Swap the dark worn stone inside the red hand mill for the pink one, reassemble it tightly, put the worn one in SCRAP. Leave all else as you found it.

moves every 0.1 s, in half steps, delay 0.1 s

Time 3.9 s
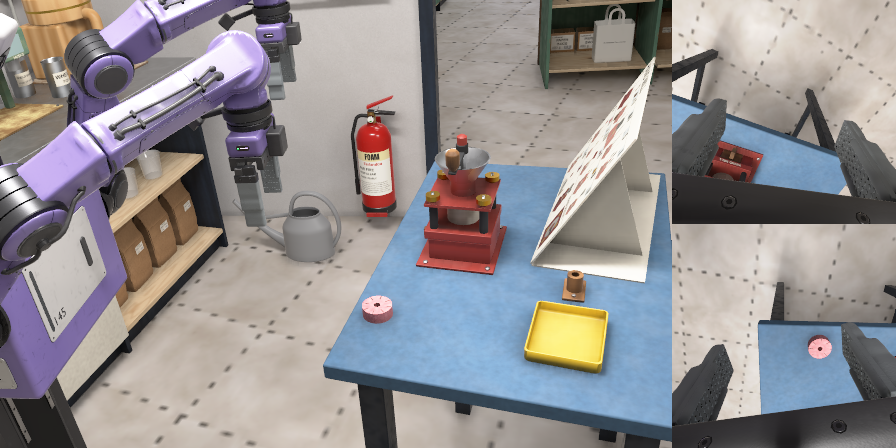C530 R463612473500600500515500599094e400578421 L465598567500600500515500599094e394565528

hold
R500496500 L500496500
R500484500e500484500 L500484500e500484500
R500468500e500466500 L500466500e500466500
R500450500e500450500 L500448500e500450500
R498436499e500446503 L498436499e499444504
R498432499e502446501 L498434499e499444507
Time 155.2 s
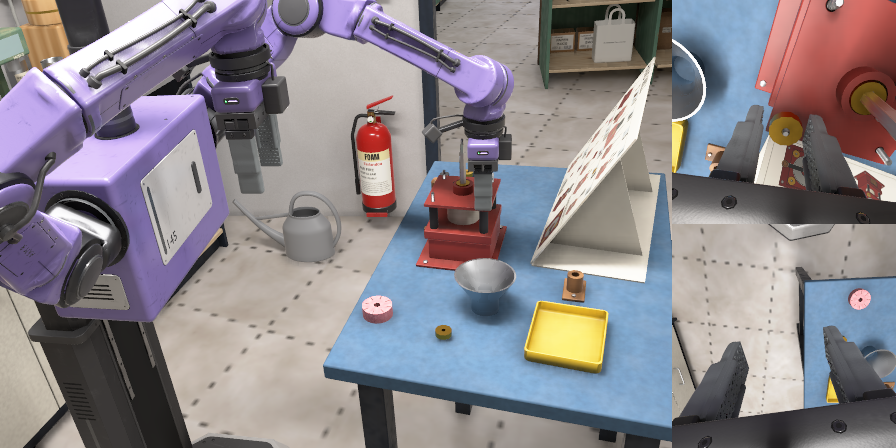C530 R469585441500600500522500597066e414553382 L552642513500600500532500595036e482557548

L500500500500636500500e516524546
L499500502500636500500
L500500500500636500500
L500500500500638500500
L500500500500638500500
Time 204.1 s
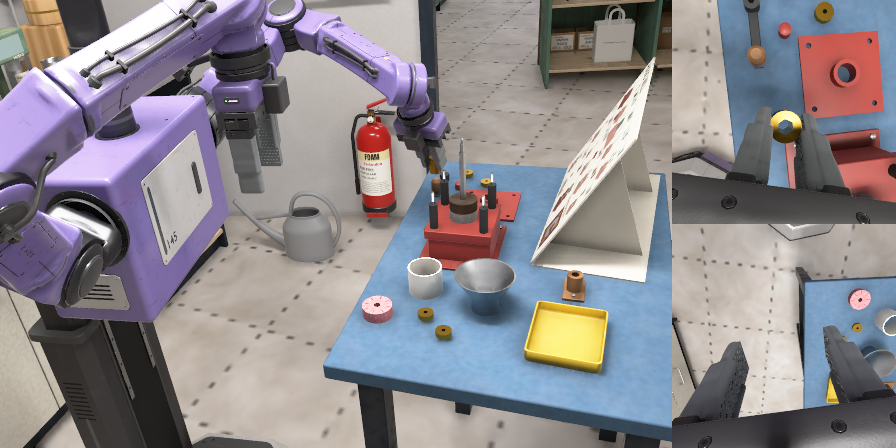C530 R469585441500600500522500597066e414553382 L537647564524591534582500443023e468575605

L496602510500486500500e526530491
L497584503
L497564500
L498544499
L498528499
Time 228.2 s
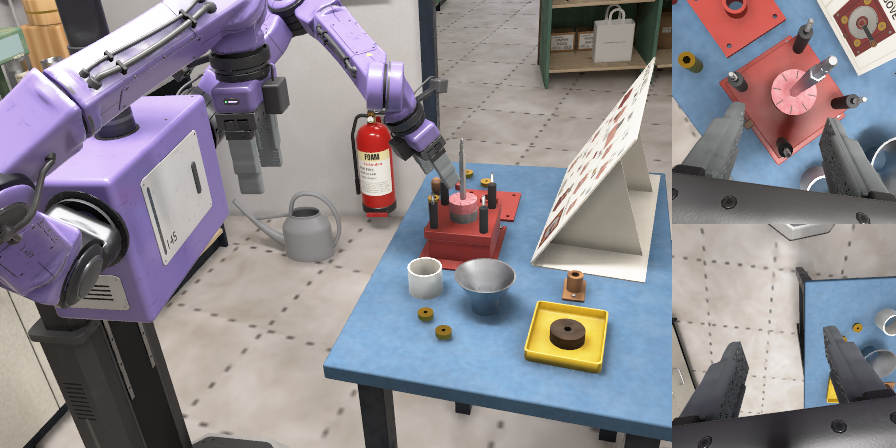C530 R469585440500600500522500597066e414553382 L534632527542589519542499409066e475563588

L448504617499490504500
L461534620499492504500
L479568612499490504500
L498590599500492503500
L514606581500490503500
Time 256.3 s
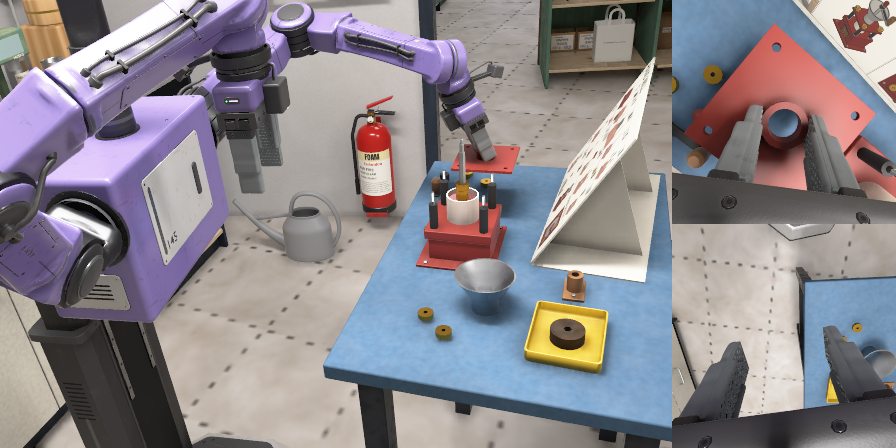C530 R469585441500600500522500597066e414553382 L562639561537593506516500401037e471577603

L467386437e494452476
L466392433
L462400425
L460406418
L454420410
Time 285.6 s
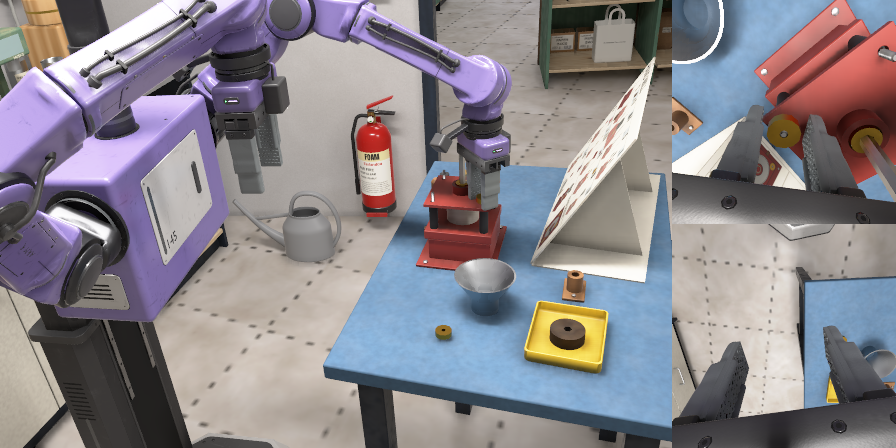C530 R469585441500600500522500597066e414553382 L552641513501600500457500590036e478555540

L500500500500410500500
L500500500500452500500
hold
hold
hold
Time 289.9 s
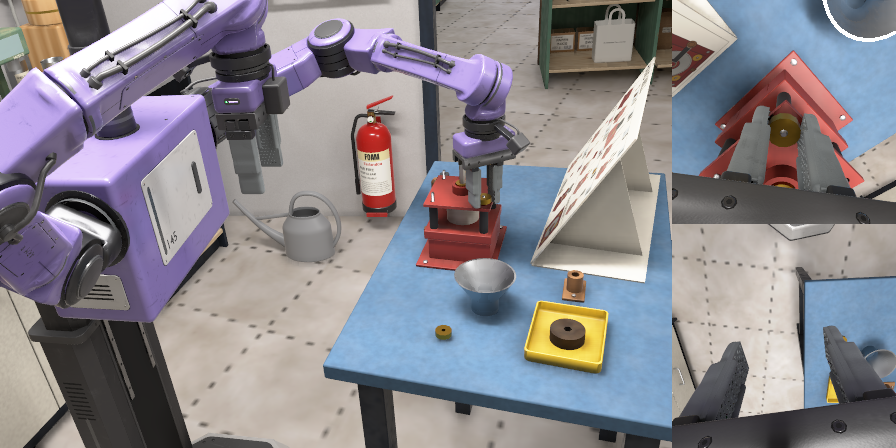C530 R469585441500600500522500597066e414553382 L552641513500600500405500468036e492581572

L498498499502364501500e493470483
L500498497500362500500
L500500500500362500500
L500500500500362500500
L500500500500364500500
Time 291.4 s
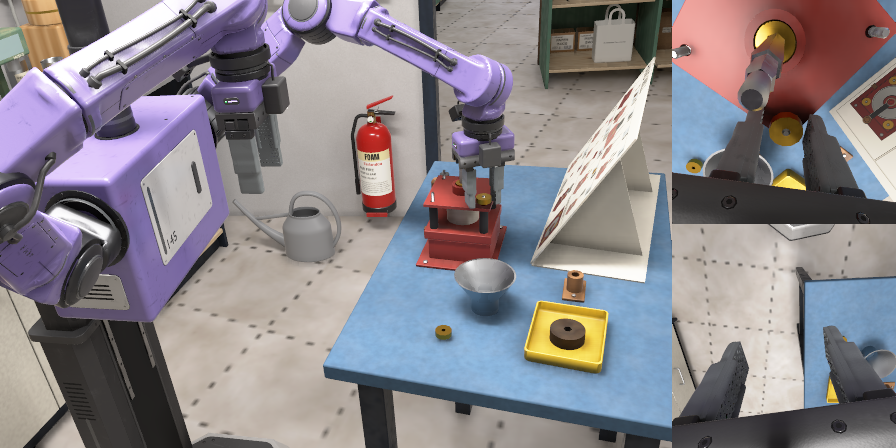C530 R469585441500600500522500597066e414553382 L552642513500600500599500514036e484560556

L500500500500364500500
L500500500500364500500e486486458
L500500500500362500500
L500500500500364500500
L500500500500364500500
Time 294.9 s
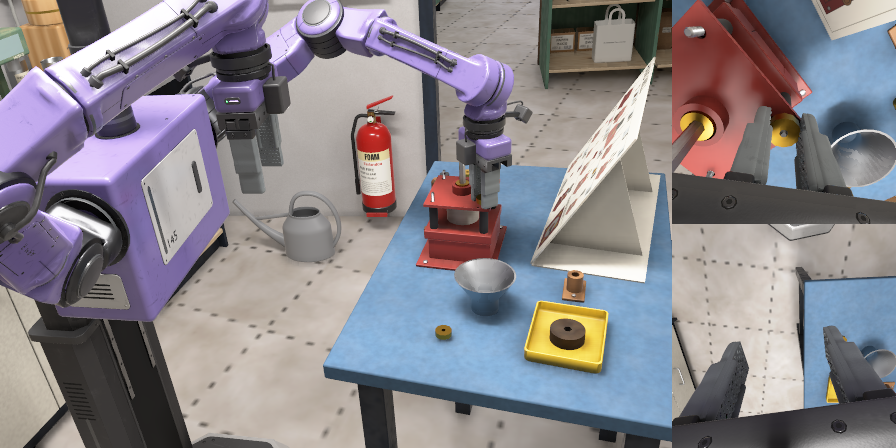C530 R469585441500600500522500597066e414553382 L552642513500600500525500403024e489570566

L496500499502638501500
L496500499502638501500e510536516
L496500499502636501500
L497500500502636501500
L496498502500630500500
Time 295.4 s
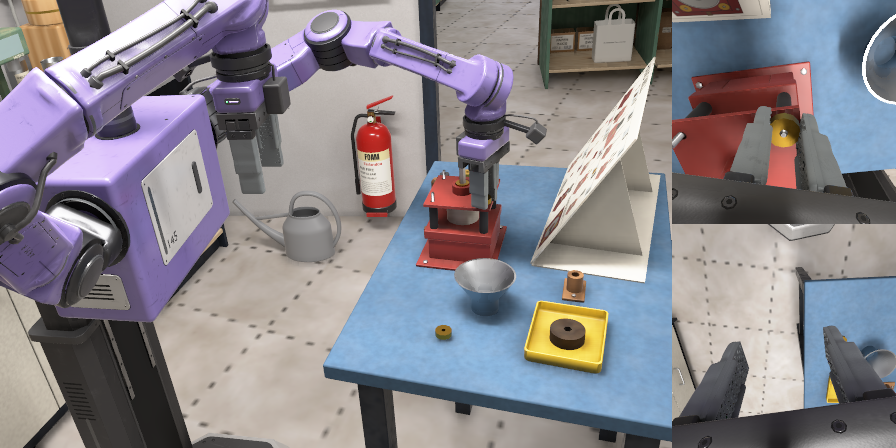C530 R469585441500600500522500597066e414553382 L552642513500600500430500429024e491577570

L496498502500592500500
L497498503500548500500
hold
hold
hold
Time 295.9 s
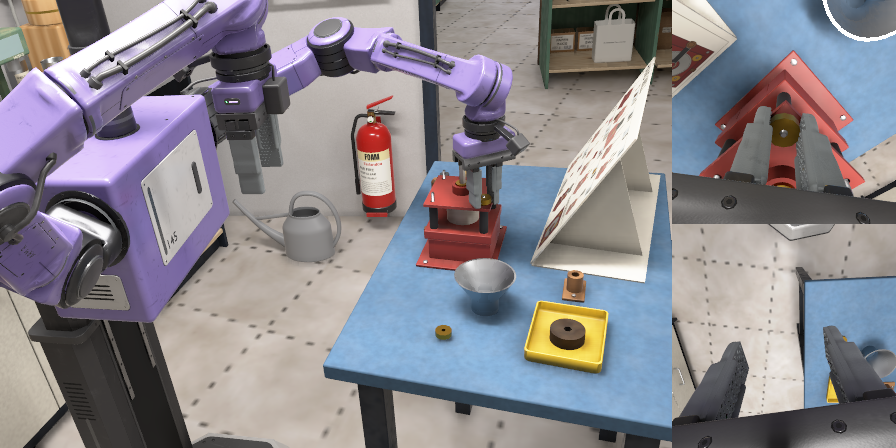C530 R469585440500600500522500597066e414553382 L552642512500600500404500473024e492581571

L499500502500500500500
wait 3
L499498502500452500512
L497498503500406500500
L497498500500370500500
L497500500500362500500e492468485
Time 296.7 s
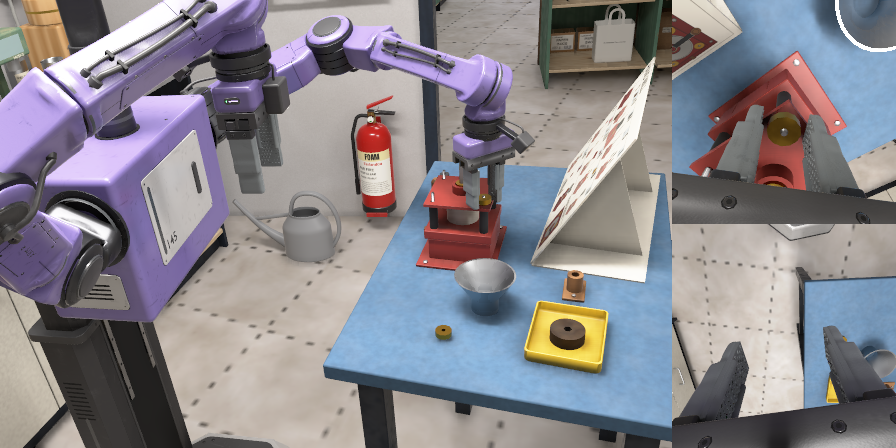C530 R469585441500600500522500598066e414553382 L552642513500600500412500452036e492579571

L498500499500362500500
L500500500500362500500
L500500500500364500500
L500500500500364500500e491472479
L498500499500364500500
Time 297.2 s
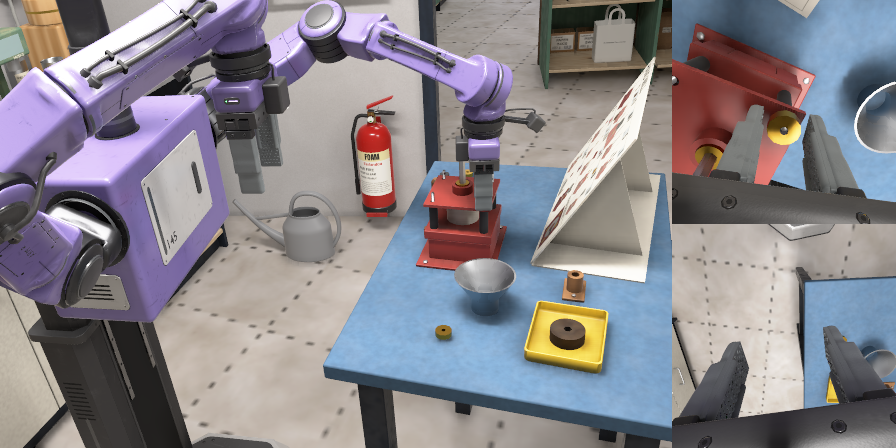C530 R469585441500600500522500598066e414553382 L552642513500600500496500400036e489572567

L500500500500362500500
L500500500500362500500
L500498500500362500500
L498498499500364500500
L500498500500364500500e485474468
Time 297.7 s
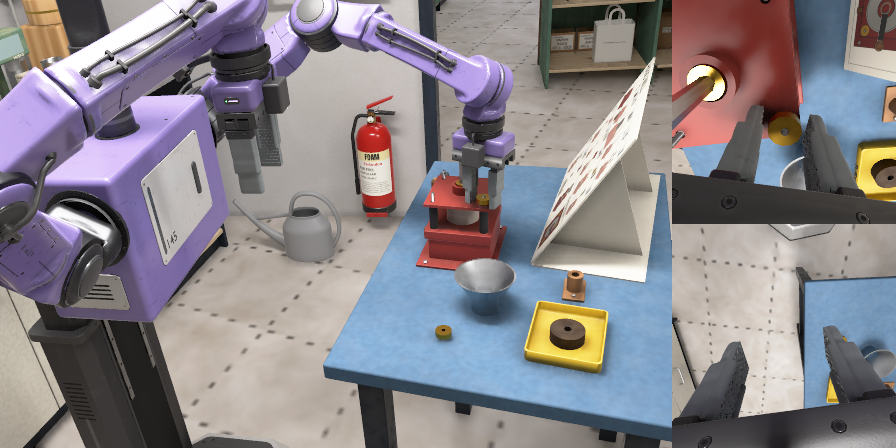C530 R469585441500600500522500597066e414553382 L552642513500600500584500446036e487565561

L500500500500364500500
L500500500500364500500
L500500500500362500500
L500500500500362500500
L500500500500362500500
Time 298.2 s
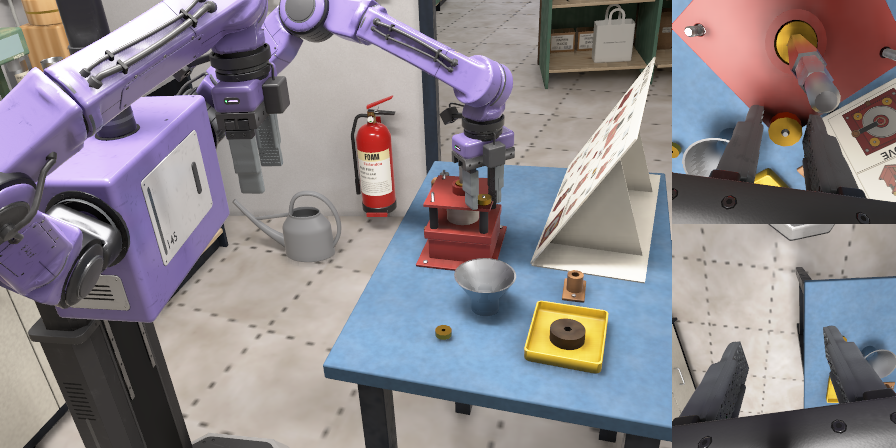C530 R469585441500600500522500597066e414553382 L552642513500600500590500544036e483559553

L500500500500364500500
L500500500500364500500
L500500500500364500500e486490458
L500500500500364500500
L500498500500364500500
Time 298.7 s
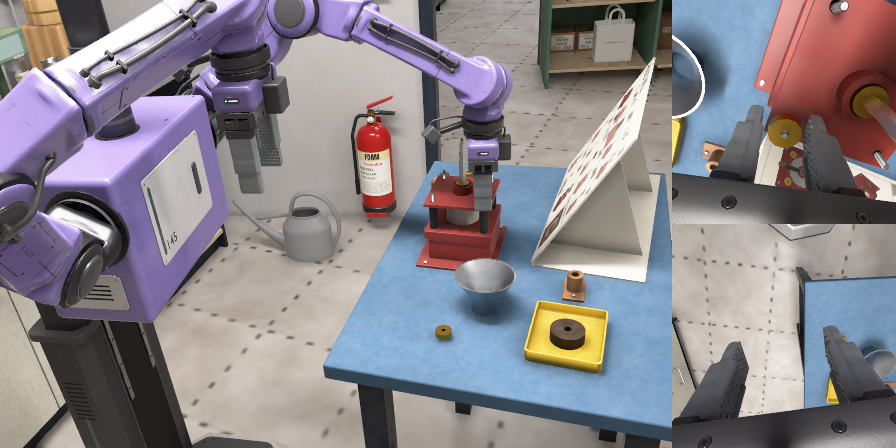C530 R469585441500600500522500597066e414553382 L552642513500600500508500600036e480556543

L500500500500364500500
L500500500500370500500
L500500500500408500500
hold
L499500502500486500500
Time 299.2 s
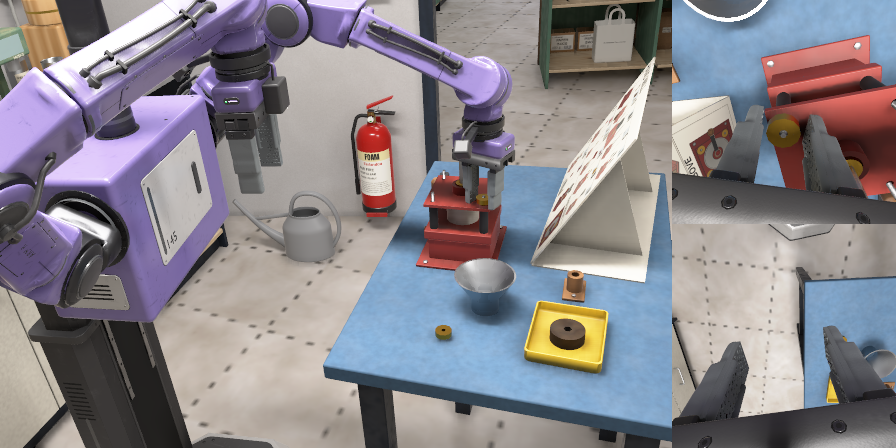C530 R469585441500600500522500597066e414553382 L552642513500600500423500563036e477555534

L499500502
hold
L500500500500508500464
L500500500500546500500
L500500500500590500500
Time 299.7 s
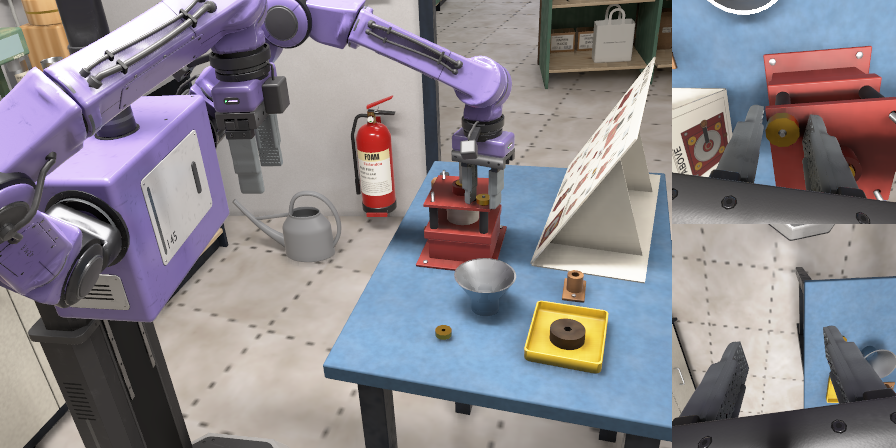C530 R469585441500600500522500597066e414553382 L552642513500600500419500559031e477555533

L499500502500624500500
L500500500500636500500
L500500500500638500500
L500500500500638500500
L498500499500636500500
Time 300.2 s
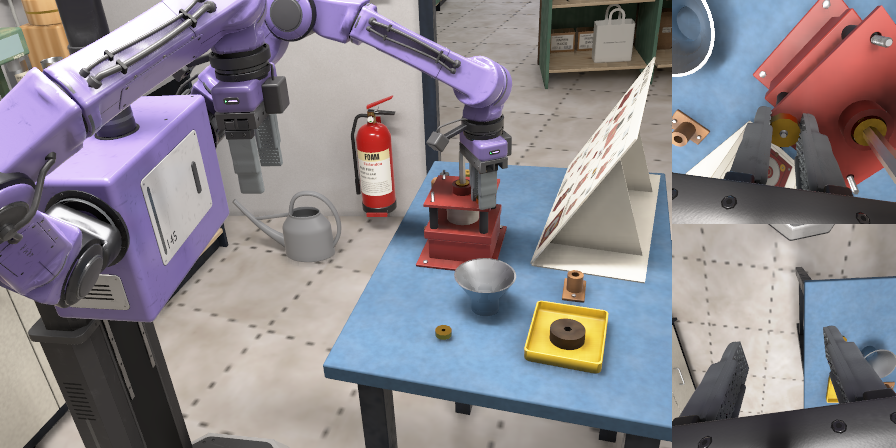C530 R469585441500600500522500597066e414553382 L552642513501600500489500599024e479555541

L498500499499636502500
L498500499499636502500e519518554
L498500499499638502500
L498500499499638502500
L498500499499638502500
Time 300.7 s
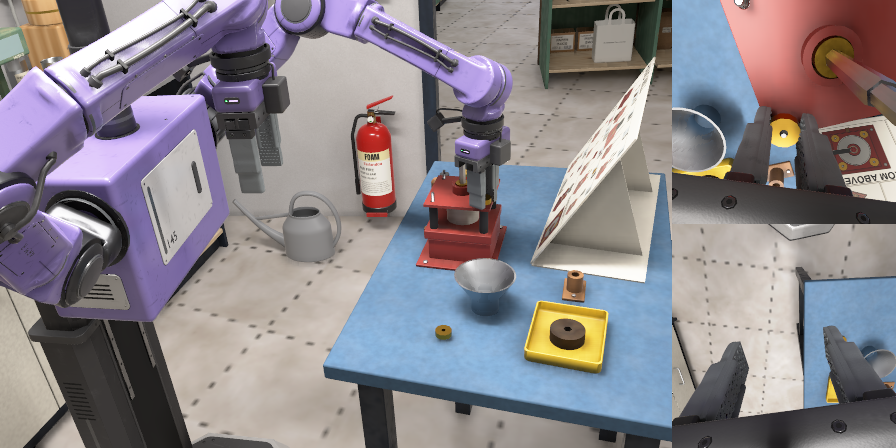C530 R469585441500600500522500598066e414553382 L552642513501600500580500560024e483558551

L497500497500636500500
L497500497499636502500
L497500497500638500500e518534537
L497498497499638502500
L497498497499638502500
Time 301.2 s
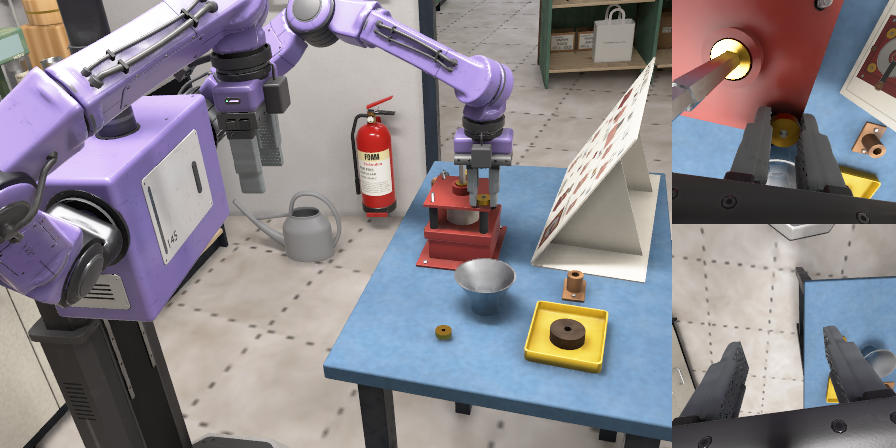C530 R469585441500600500522500598066e414553382 L552642513500600500593500462024e486564560

L497498497499636502500
L496498499500636500500
L496498499500638500500
L496498499500638500500e513536525
L496498499500638500500
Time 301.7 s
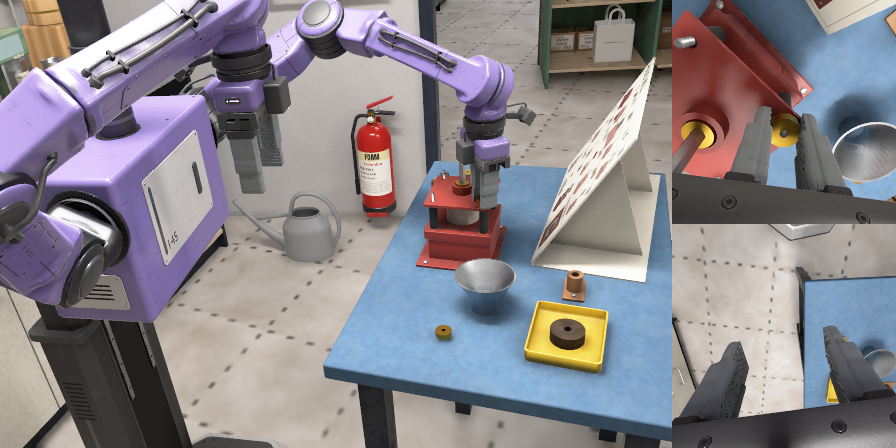C530 R470585441500600500522500597066e414553382 L552642513500600500515500401024e489571566

L496498499500636500500
L496498499500636500500
L497498500500638500500e510536516
L497498500500630500500
L496498502500592500500
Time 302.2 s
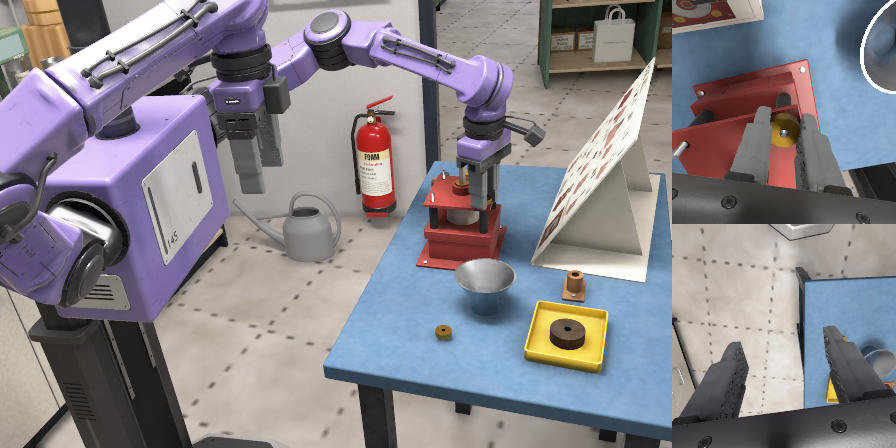C530 R469585441500600500522500597066e414553382 L552642513500600500423500436024e491578570

hold
L497498503500514500500
hold
hold
L499498502500500500500
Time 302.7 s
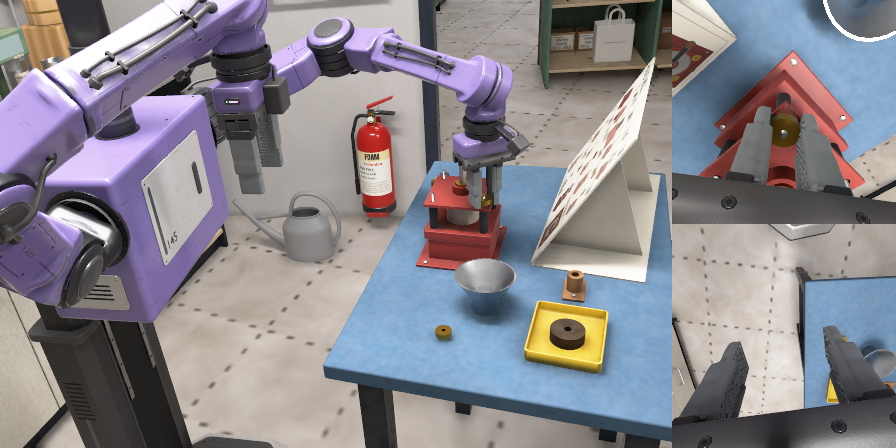C530 R469585440500600500522500597066e414553382 L552642512500600500404500473024e492581571

hold
hold
hold
L499500502500500500500
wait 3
L499500502500490500512
L499498502500452500500
L497498500500406500500
L497498500500376500500
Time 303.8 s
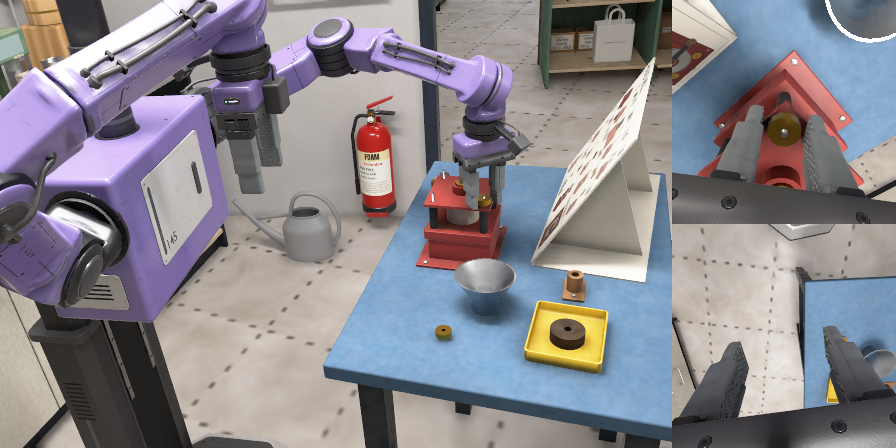C530 R469585441500600500522500598066e414553382 L552642513500600500406500466036e492581571

L498500499502364501500e492470485
L500500500502364501500
L500500500500362500500
L500500500500362500500
L498498499500362500500
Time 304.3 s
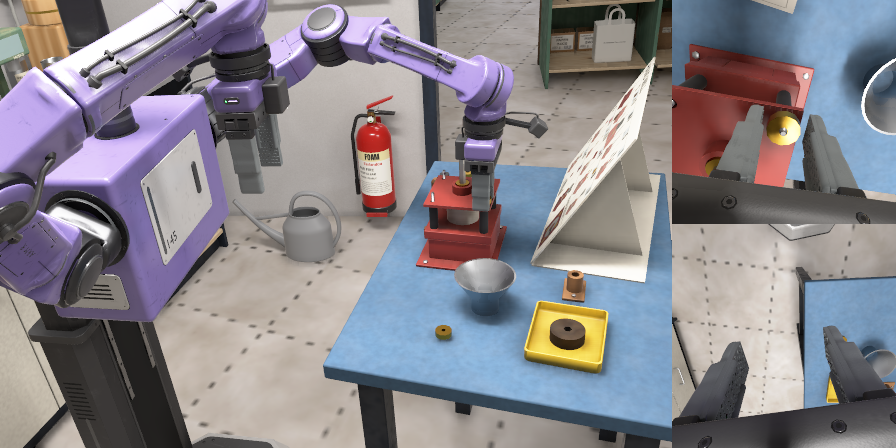C530 R469585441500600500522500598066e414553382 L552642513499600500475500403036e490574568

L498498499500364500500e488470477
L500498500500364500500
L500500500500364500500
L500500500500362500500
L500500500500362500500
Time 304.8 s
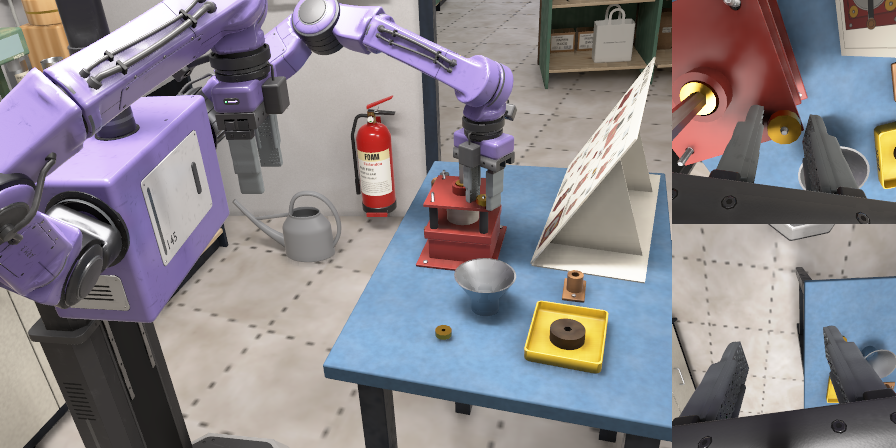C530 R469585441500600500522500597066e414553382 L552642513500600499571500429036e487567563

L500500500500362500500e486472467
L500500500500364500500
L500500500500364500500
L500500500500364500500
L500500500500364500500
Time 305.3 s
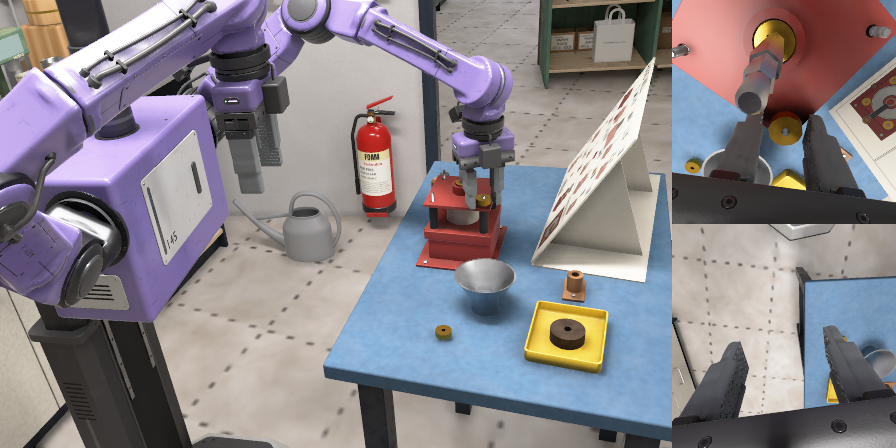C530 R469585441500600500522500597066e414553382 L552642513500600499597500525036e484560555

L500498500500364500500
L499500502499364502500e486486458
L500498500499362502500
L499500502500362500500
L500500500500362500500
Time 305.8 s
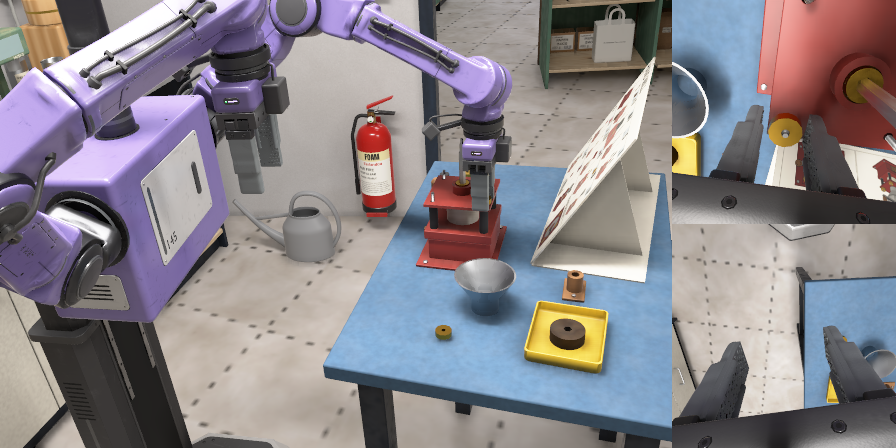C530 R469585441500600500522500597066e414553382 L552642513501600499528500596036e480556545

L500500500500364500500
L500500500500364500500
L500500500500372500500
L500500500500410500500
L500500500500452500500
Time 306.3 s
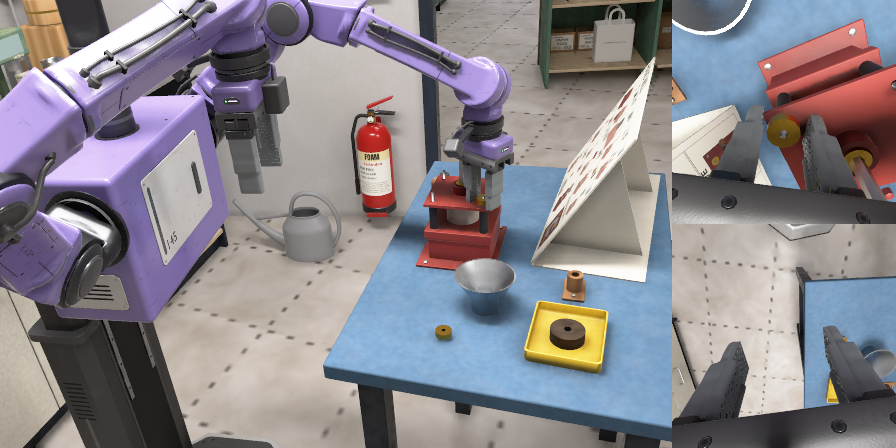C530 R469585441500600500522500597066e414553382 L552642513501600500433500574036e477555535

hold
hold
hold
L500500500500544500464
L500500500500586500500
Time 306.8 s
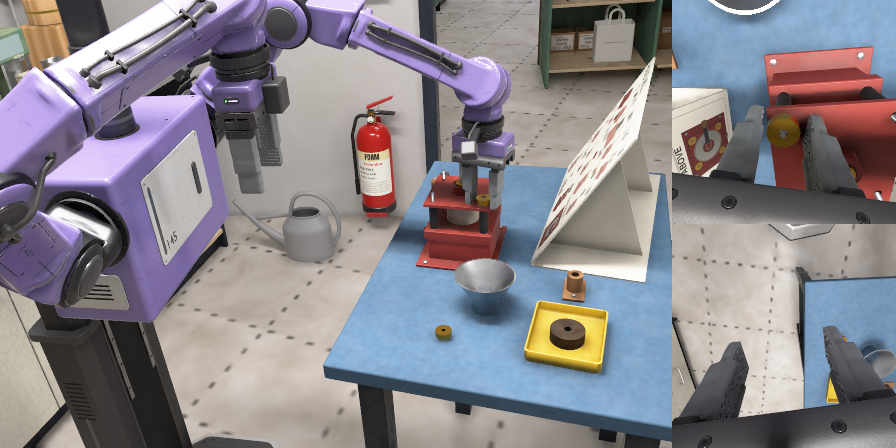C530 R469585441500600500522500597066e414553382 L552642513501600500419500558036e476555533

L500500500500616500500
L500500500500624500500
L500500500500624500500e516504551
L500500500500626500500
L498500499499626502500
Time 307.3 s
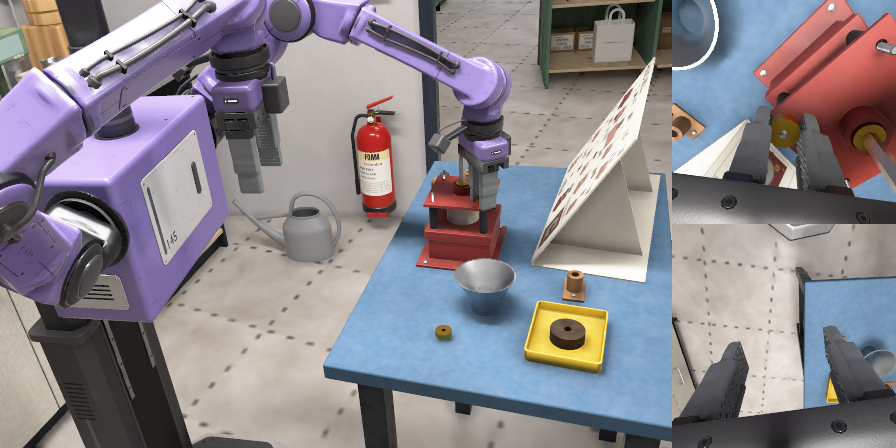C530 R469585441500600500522500597066e414553382 L552642513501600500482500598025e479555540

L498498499499626502500
L500498497499624502500
L500498497500624500500
L500498497500624500500
L500498497500626500500
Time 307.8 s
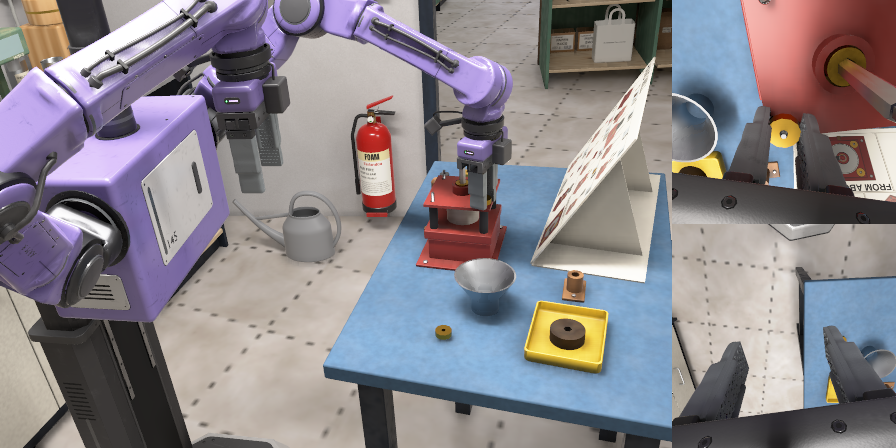C530 R469585441500600500522500598066e414553382 L552642513500600500569500572025e482558550

L498498496499626502500
L498498496499626502500
L498498496499624502500
L497498497497620500500e517528539
L497498497498602499500
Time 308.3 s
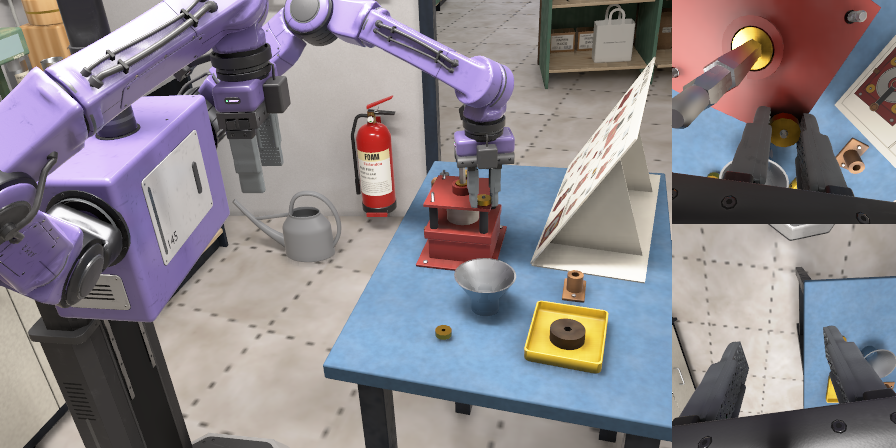C530 R469585441500600500522500598066e414553382 L552642513500600500599500486025e485562557

L498498499498582499500
L498498499500568500500
L498498499500562500500
L498498499500560500500
L498498499499560502500
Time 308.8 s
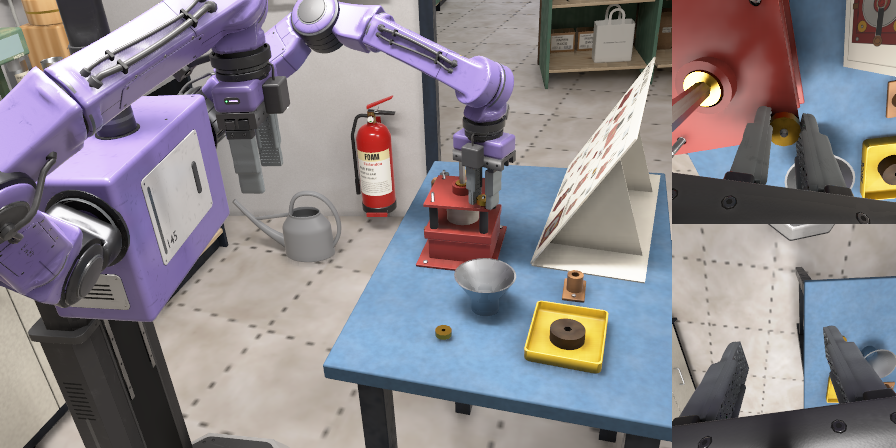C530 R469585441500600500522500597066e414553382 L552642513500600500571500429024e488567562

L498498499499560502500
L498498499500560500500
L498498499500560500500
L498498499500558500500e505518515
L498498499500498500500
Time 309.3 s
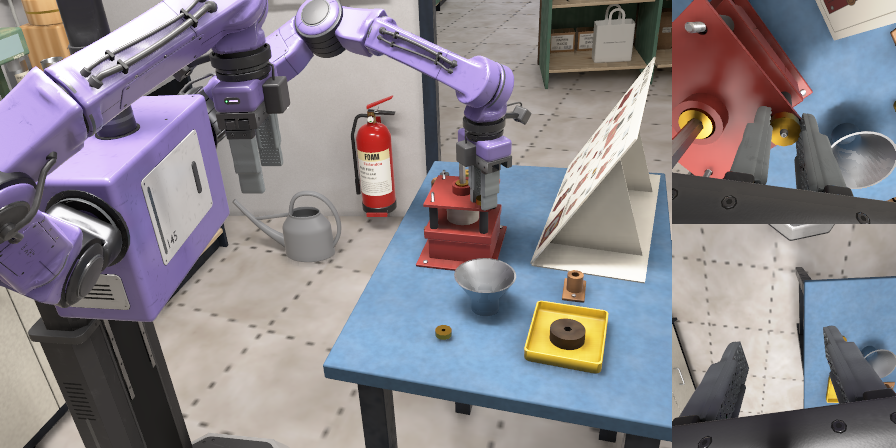C530 R469585441500600500522500597066e414553382 L552642513499600500533500406024e489569565

hold
hold
hold
hold
L500498500500522500500
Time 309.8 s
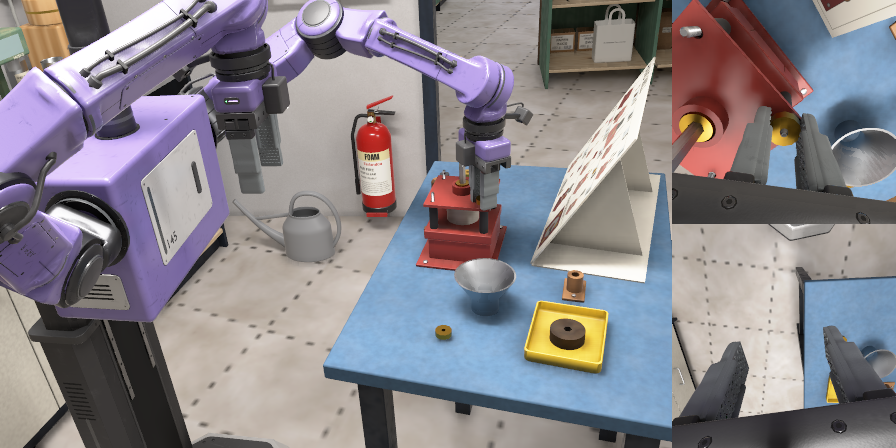C530 R469585441500600500522500597066e414553382 L552642513499600500533500406024e489570565

L500498500500544500500
L500498500500546500500
hold
hold
hold
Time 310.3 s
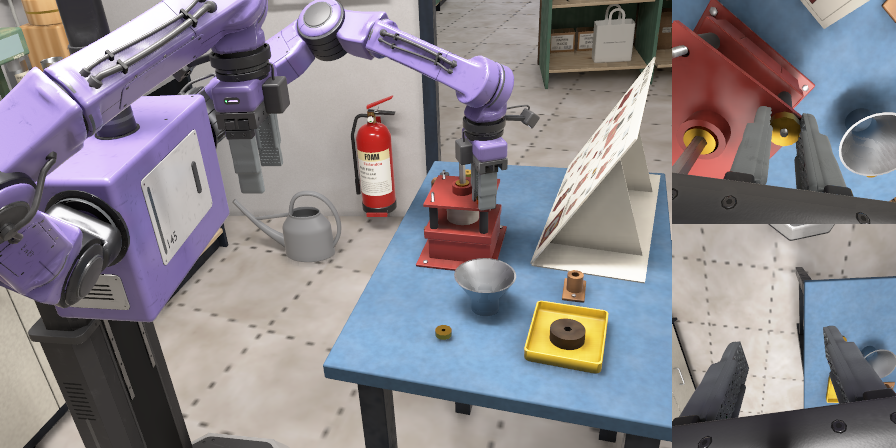C530 R469585441500600500522500597066e414553382 L552642513499600500514501401024e489571566

hold
hold
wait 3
L498498499500460500512
L498498499500416500500
L498498499500380500500
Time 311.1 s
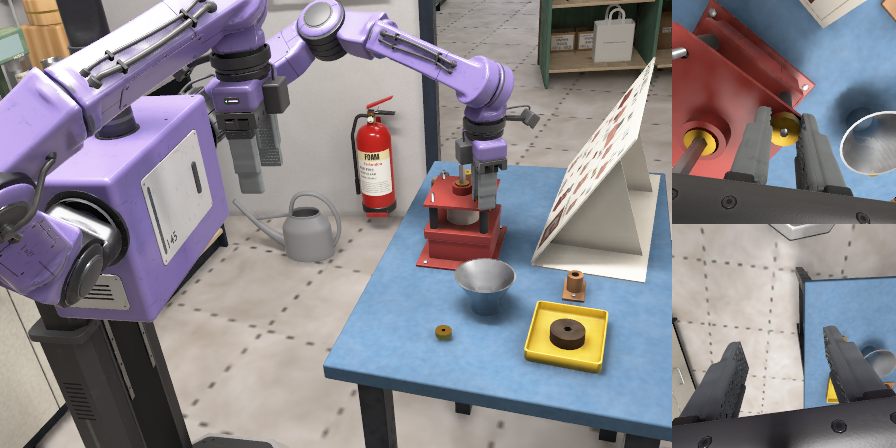C530 R469585441500600500522500597066e414553382 L552642513499600500517500402035e489571566

L498500499500372500500
L500500500500370500500
L500500500500370500500
L500498500500370500500
L500500500500378500500e488478471
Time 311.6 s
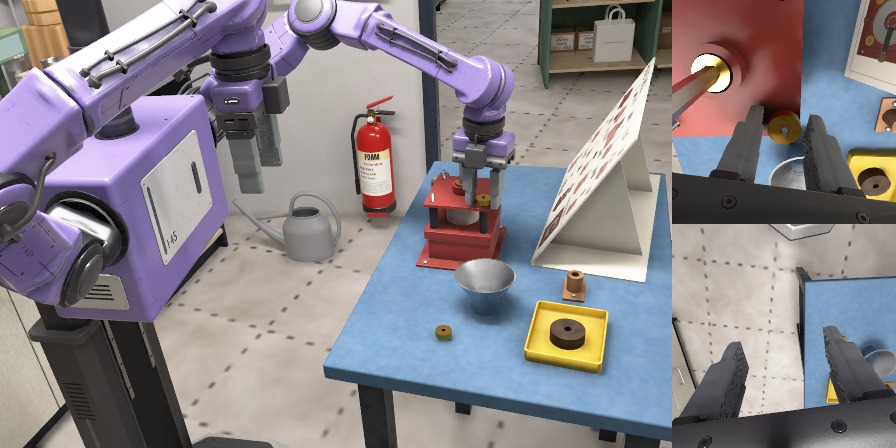C530 R469585441500600500522500597066e414553382 L552642512500600500590500456036e486564559

L500498500500414500500
hold
hold
hold
hold
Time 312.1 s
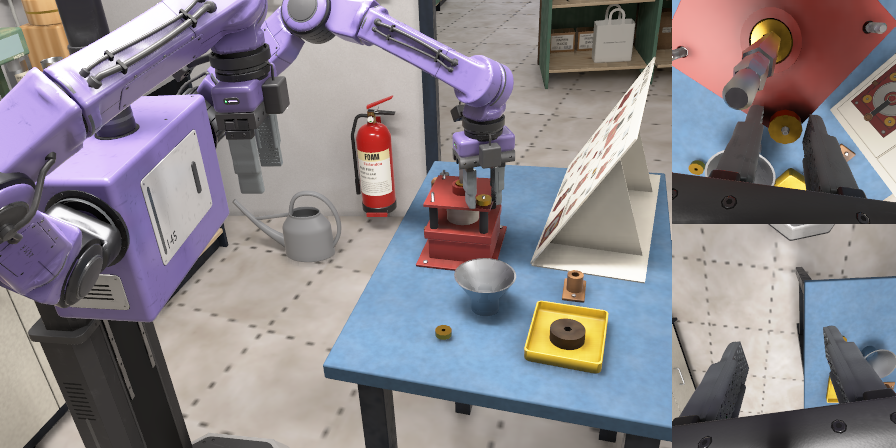C530 R469585441500600500522500597066e414553382 L552642512500600499599500512036e484561556

hold
hold
L500502500
hold
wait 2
L499478502
